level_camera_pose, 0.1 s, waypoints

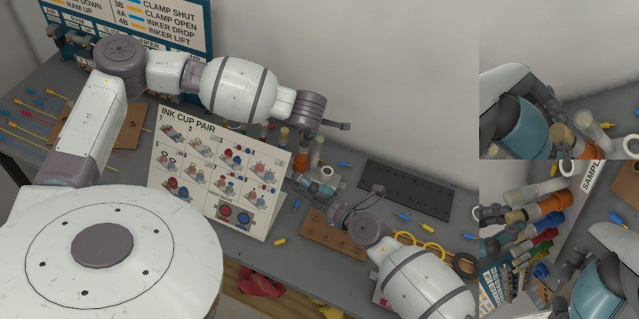R 147 869 610, -82 -26 51, 5 86 50, 11, tips 24 36 133, 26 80 136, 9 55 93. L 203 886 763, 0 100 0, -17 0 -99, 24, tips 21 -35 153, 33 -79 154, 9 -79 154. Base. Camera 1059, 0 80 61, 100 -1 0
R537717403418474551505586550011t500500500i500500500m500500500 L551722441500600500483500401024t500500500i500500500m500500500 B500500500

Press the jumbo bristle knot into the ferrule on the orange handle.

R537717403418475551506586551011t500501500 L551726441500600500483500401007t503469489i499516495m500514494 B499500500
